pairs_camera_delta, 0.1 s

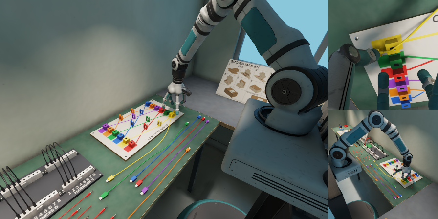R 64 -30 1021, -7 84 54, -96 -20 19, 59, tips 0 -22 147, 111 -36 130, 41 56 152, -13 18 147, -118 -38 123. Base. Camera 1367, 7 -84 -54

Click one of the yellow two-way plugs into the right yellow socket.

position x=+1 y=+0 z=+15 rotation rx=-0.5 ry=-2.1 rz=-2.4 grip=+8 thumb thumb_x=+0 thumb_y=+0 thumb_z=+0 index index_x=+0 index_y=+0 index_z=+0 middle middle_x=+8 middle_y=+11 middle_z=-3 ring ring_x=+0 ring_y=+0 ring_z=+1 little little_x=+2 little_y=+1 little_z=+2
